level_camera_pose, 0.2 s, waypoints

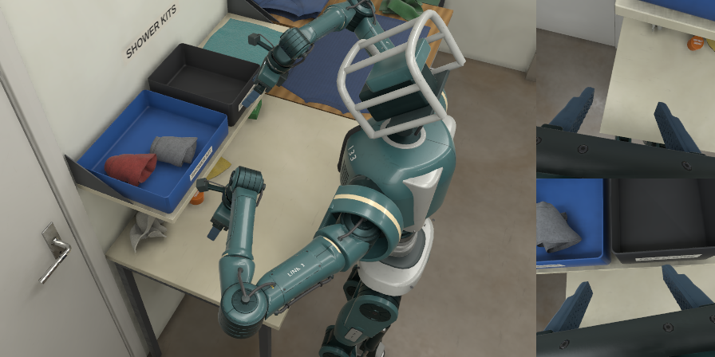R -52 997 1180, -53 84 14, 26 0 96, 92. L -128 1126 830, -34 93 16, 42 0 91, 80. Base. Camera 2255, -1 76 65, 100 1 0
R487749545447584514526500596092 L468781457466593516542500591080 B500500500

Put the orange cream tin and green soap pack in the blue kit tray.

R495751553445582515528501596092 L468781457465592516542500591080
